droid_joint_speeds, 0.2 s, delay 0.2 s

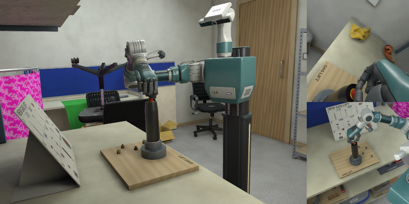R joints 85 41 -61 99 95 -78 -7, 532 -40 236, 0 1 -100, 42 91 1, 0, tips 17 40 104, 20 51 105, 6 44 68, -10 40 60, -21 39 54. Torso joints 658. Camera 1146 587 384, -70 -70 -17, -70 71 -5

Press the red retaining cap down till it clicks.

[0.00, 0.00, 0.01, 0.02, 0.00, 0.00, 0.01, 0.86, 0.000, -0.006, 0.001, -0.004, 0.009, 0.000, 0.000, -0.001, 0.006, 0.000, -0.005, 0.007, 0.000, 0.000, 0.000, 0.001]
